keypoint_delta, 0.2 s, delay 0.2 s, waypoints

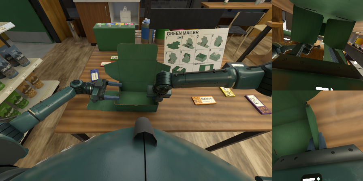R 108 479 347, 1 95 32, 100 0 -3, 10. L -94 425 352, 99 12 -4, 4 -1 100, 80. Base. Head 3 50. Camera 516, 0 77 64, 100 0 0

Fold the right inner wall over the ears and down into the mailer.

R503526502506501498497501498 L499509500500503506500502497 B499500500 E500500
